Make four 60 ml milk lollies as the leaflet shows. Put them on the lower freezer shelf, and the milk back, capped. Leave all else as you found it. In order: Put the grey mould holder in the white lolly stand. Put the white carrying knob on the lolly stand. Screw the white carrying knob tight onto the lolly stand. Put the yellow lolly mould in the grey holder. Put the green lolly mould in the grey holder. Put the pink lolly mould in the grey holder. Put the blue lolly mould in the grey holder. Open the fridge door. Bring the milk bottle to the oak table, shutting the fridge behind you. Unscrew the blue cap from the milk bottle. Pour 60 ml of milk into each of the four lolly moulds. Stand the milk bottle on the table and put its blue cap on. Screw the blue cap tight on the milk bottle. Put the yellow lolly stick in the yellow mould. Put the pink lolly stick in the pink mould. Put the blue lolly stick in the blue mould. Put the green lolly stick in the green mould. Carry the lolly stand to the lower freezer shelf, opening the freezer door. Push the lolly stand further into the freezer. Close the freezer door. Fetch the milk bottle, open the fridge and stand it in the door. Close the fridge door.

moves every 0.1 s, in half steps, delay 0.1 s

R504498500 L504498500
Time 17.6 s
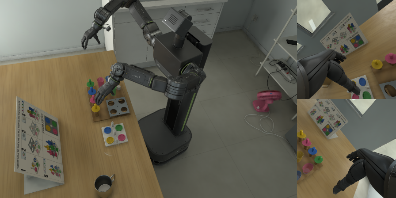C551 R432740551500600500417500445081t513490603i518589604m503590605r489590602l476588586e486702631 L462753459500600500583500555081t513510603i518411604m503410605r489410602l476412586e550702436

L502500500
L500502504504504502500
L495506512508508505500
L492510523513514507500
L487514533519520512500e496540480
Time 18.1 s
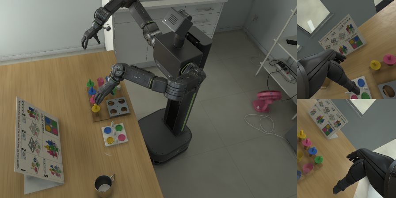C551 R433740551500600500417500445081t513490603i518589604m503590605r489590602l476588586e486702632 L461754460499600503585500553081t513510603i518411604m503410605r489410602l476412586e550703436

L482516542525526516500e497558472
L479514548528530521500e499568468
L479510550533534527500e503576466
L481502550537536534500e509586465
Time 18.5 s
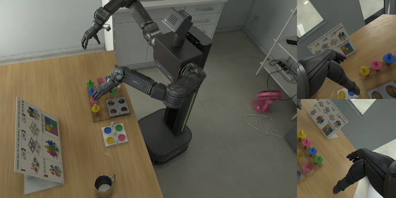C551 R432740551501600500417500445081t513490603i518589604m503590605r489590602l476588586e486702632 L457756468491598518592502538081t513510603i518411604m503410605r489410602l476412586e549711432

L482490544540536542500e520596462
L487478535543532550500e528604463
L492464517542528558500e536614465
Re496500496 L501454492542522566500e547622468
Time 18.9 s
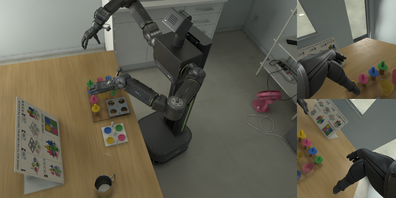C551 R432740551501600500417500445081t513490603i518589604m503590605r489590602l476588586e486702632 L453753477471583547595523519081t513510603i518411604m503410605r489410602l476412586e554731424

L511446465537514574500e561626474
L526440436532506580500e572622481
L545438408526496585500e586618488
L566440384517484588500e599610496
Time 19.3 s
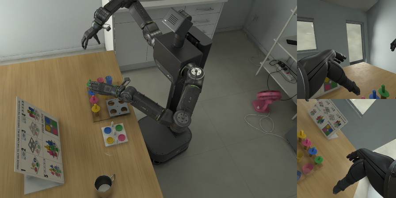C551 R432740551501600500417500445081t513490603i518589604m503590605r489590602l476588586e486702632 L454743471446557562581555520081t513510603i518411604m503410605r489410602l476412586e562747421

L589446368507474591500e612600503
L614450362497466590500e622584510
L638456367485460589500e627566514
L657458379474456584500e631546519
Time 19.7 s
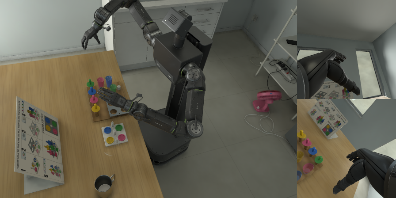C551 R433739551501600500417500445081t513490603i518589604m503590605r489590602l476588586e486702632 L469732448416518552538587531081t513510603i518411604m503410605r489410602l476412586e581764420

L670458406468458577500e628526523
L668456446482474563500e618512526
L641472476507500533500e604506528
L602512482528522499500e589504531
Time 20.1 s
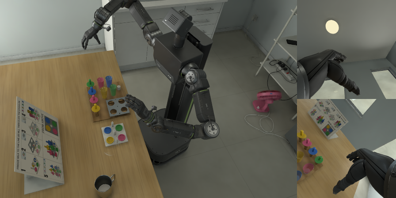C551 R433739551501600500417500445081t513490603i518589604m503590605r489590602l476588586e486702632 L498724431406485532492597521081t513510603i518411604m503410605r489410602l476412586e605770424

L571550473541532474500e581502534
L554570463546534460500e575496533
L548574461549530455500e571488531
L546572462549526453500e568480529
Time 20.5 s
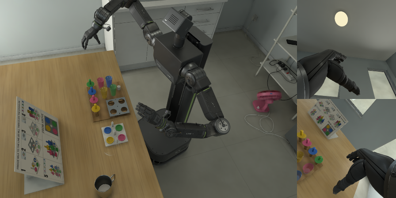C551 R433740551501600500417500445081t513490603i518589604m503590605r489590602l476588586e486702631 L511734426412491546516587546081t513510603i518411604m503410605r489410602l476412586e624769431

L544566464549522453500e560472524
L541560470551518455500e554466521
L537554473550514459500e546464519
L534546477548512461500e541462516
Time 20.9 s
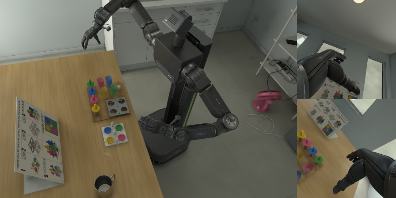C551 R433739551500600500417500445081t513490603i518589604m503590605r489590602l476588586e486702631 L518744421416499555541565564081t513510603i518411604m503410605r489410602l476412586e632766435

L530540481546510464500e533460511
L526536482544506466500e527460509
L522532484539504470500e522464506
L517526488535502473500
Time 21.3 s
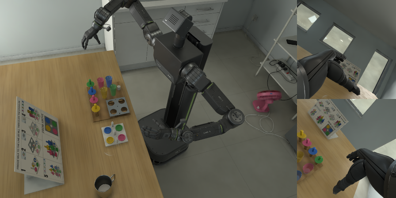C551 R433739551500600500417500445081t513490603i518589604m503590605r489590602l476588586e486702631 L523752417419501559556534575081t513510603i518411604m503410605r489410602l476412586e638759437

L515522489532500477500
L511520491528500481500
L509516493524500484500
L507512495519500488500e506484501
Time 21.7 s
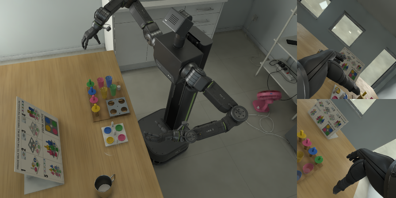C551 R433739551500600500417500445081t513490603i518589604m503590605r489590602l476588586e486702631 L526756415420500560559511580081t513510603i518411604m503410605r489410602l476412586e641753438

L506508497515498489500e506490503
L506506497511498493500
hold
hold
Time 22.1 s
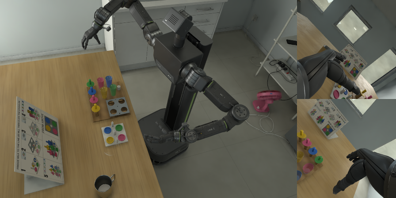C551 R433739551500600500417500445081t513490603i518589604m503590605r489590602l476588586e486702631 L527758414419500559559500581081t513510603i518411604m503410605r489410602l476412586e642750438

hold
hold
hold
L502498504
hold
hold
L502498502
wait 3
Rr500496501
Ri501500500m501500500r500476499l501487505
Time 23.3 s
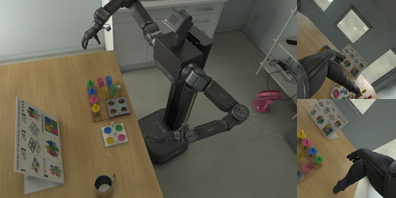C551 R433739551500600500417500445081t513490603i518589604m503590605r489590602l476588586e486702631 L527758414419500559559500581081t513510603i518411604m503410605r489410602l476412586e642750438

Ri502500500r501450481l504461502
Rm502500500r502451459l506447481
Rr502473457l505462461
Rr501494474l502485465
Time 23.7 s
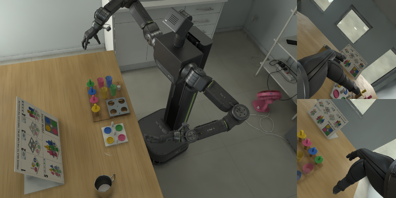C551 R433739551500600500417500445081t513490603i519589604m505590605r490540583l480547586e486702631 L527758414419500559559500581081t513510603i518411604m503410605r489410602l476412586e642750438

Rl500501483
Rr500500497l500501496
Rl500500498
R499500506
R497500514498502500500e505504509
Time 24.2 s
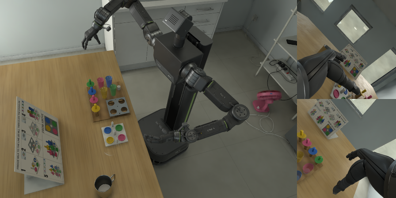C551 R433739551500600500417500445081t513489603i520589604m505590605r491534556l482533551e486702631 L527758414419500559559500581081t513510603i518411604m503410605r489410602l476412586e642750438

R496502524494504497500e509510515
R493504533490504497500e514520523
R492508539488504495500e515530530
R492514543486504495500e515540534
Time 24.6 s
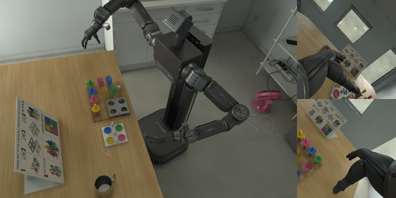C551 R432740555502600496416499447081t513489603i520589604m505590605r491534556l482532550e488706635 L527758414419500559559500581081t513510603i518411604m503410605r489410602l476412586e642750438

R492520543485502492500e513550535 L502498502
R492526539481500490500e511560535
R495534530477496490500e505572531
R499540512475492489500e498574522
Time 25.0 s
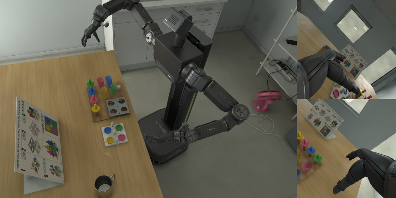C551 R430743561506599487415498448081t513489603i520589604m505590605r491534555l482532550e490713640 L527758414419500559559500581081t513510603i518411604m503410605r489410602l476412586e642750438

R505544492475484489500e487584513
R509544469475478489500e476584502
R513540445477472490500e461582488
R520536424479466492500e452574473
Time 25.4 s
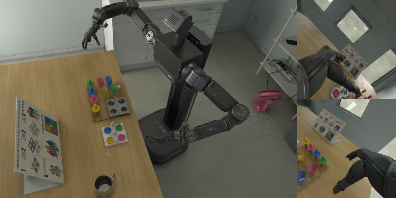C551 R430750560514595472419495441081t513489603i520589604m505590605r491534556l482532550e488727643 L527758414419500559559500581081t513510603i518411604m503410605r489410602l476412586e642750438

R527528404480460496500e444562460 Le500500498
R535518391484456500500e439546448 Le502500500
R544506382487452505500e434526439
R550498380493450509500e434502431 Le502498500
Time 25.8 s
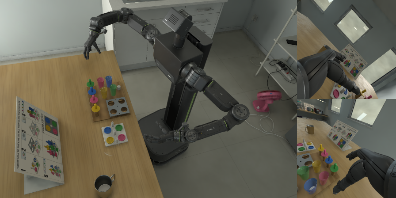C551 R435756544525591466434490425081t513489603i520589604m505590605r491534555l482532550e479739637 L526758414419500559559500581081t513510603i518411604m503410605r489410602l476412586e642750438

R553494387499450514500e437482427 Le502498500
R554490397504452519500e445464426 Le502500500
R553488409510456523500e453452429
R548488424512462525500e462440432
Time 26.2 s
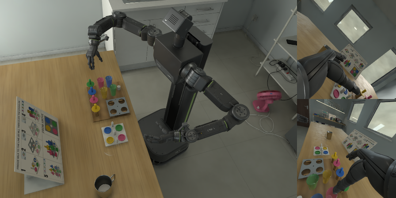C551 R444756524528592473461485409081t513489603i520589604m505590605r491534555l482532550e468737624 L527758414419500559559500581081t513510603i518411604m503410605r489410602l476412586e642750438

R540490442516466526500e474428439
R530490457516470526500e485424448
R523490470516476526500e492428455
R514492481516482524500e500434464
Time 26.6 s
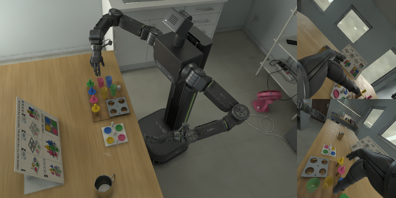C551 R451754512518597486485489402081t513489603i520589604m505590605r491534555l482532550e462726613 L527758414419500559559500581081t513510603i518411604m503410605r489410602l476412586e642750438

R507492489516486522500e503440470
R502492496512490519500e506448477
R500492500511492515500e506462482
R500494502507496511500e505474488
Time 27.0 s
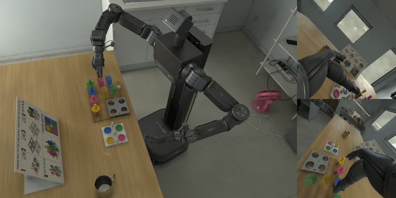C551 R452753510505600497495497400081t513489603i520589604m505590605r491534555l482532550e463715608 L527758414419500559559500581081t513510603i518411604m503410605r489410602l476412586e642750438

hold
hold
hold
hold
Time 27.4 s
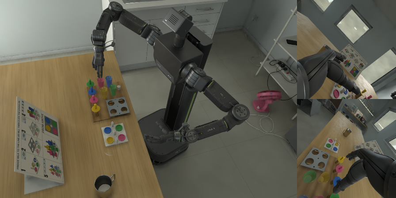C551 R451752510501600500497500400081t513489603i520589604m505590605r491534555l482532550e463712606 L527758414419500559559500581081t513510603i518411604m503410605r489410602l476412586e642750438

hold
hold
R504498504
hold
R502498504
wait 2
B500502499
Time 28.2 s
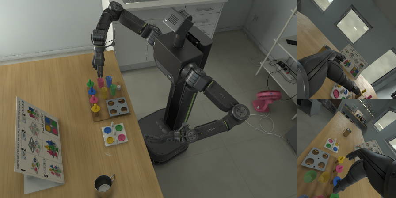C551 R452752510501600500497500400081t513489603i520589604m505590605r491534555l482532550e464712607 L527758414419500559559500581081t513510603i518411604m503410605r489410602l476412586e642750438

B500508494
B501518486
B502528479
B502536472
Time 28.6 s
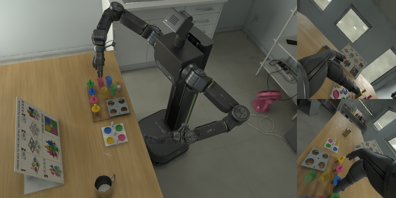C551 R452752510501600499495499400081t513489603i520589604m505590605r491534555l482532550e467712606 L525758413421500561561500579081t513510603i518411604m503410605r489410602l476412586e642750434

B502544466
B503551461
B504556458
B504560455
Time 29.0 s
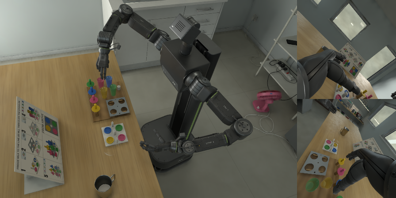C551 R460752505501600499483500401081t513489603i520589604m505590605r491534555l482532550e488712597 L521758400428500570570500572081t513510603i518411604m503410605r489410602l476412586e638750403

B505562452
B505563452
B505562453
B504559455
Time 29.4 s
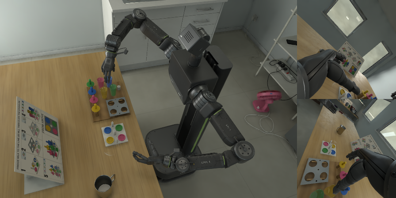C551 R467752498501600499471500404081t513489603i520589604m505590605r491534555l482532550e504712588 L514758386438500578578500562081t513510603i518411604m503410605r489410602l476412586e632750379

B504554458
B503548463
B502542468
B502534474
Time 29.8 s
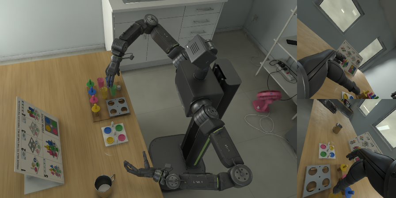C551 R473752490500600500459500409081t513489603i520589604m505590605r491534555l482532550e521712576 L505758373448499586586500552081t513510603i518411604m503410605r489410602l476412586e621750351

B501525481
B500515489
hold
hold
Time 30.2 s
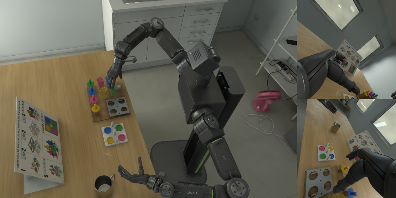C551 R476752487501600500453500412081t513489603i520589604m505590605r491534555l482532550e529712569 L501758367454499589589500546081t513510603i518411604m503410605r489410602l476412586e615750339

hold
hold
hold
R502510498
